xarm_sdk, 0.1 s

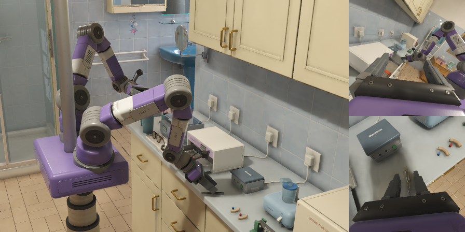R 464 -295 33, 65 -34 -68, -47 -89 0, 36. L 388 158 287, 32 -94 -7, -90 -33 28, 94. Camera -368 -1601 905, 42 84 -35, 90 -44 2
right.set_servo_cartesian([464.0, -294.9, 32.6, -179.8, -46.9, -27.9])
right.set_gripper_position(328)
left.set_servo_cartesian([388.4, 158.3, 287.2, 104.0, -73.2, 5.3])
left.set_gripper_position(850)

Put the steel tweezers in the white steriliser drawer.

right.set_servo_cartesian([464.6, -295.3, 20.5, -179.7, -46.9, -28.0])
left.set_servo_cartesian([388.3, 158.5, 287.3, 103.9, -73.2, 5.3])
